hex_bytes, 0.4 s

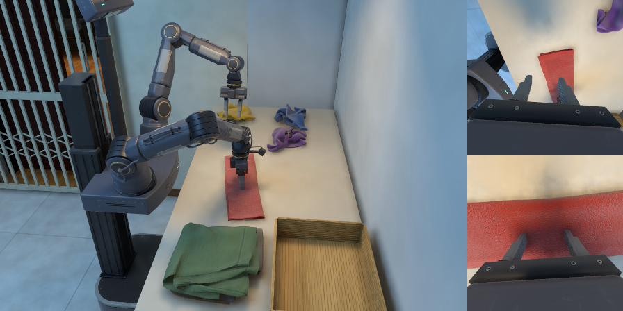R 21 952 1352, 2 100 0, 4 0 -100, 72. L -15 762 1614, -7 97 -25, 96 0 -28, 50. Base. Camera 973, -1 52 85, 100 1 0

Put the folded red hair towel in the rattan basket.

7FC7F88848008008006A97FD7FC7FE8008008008C1800800800
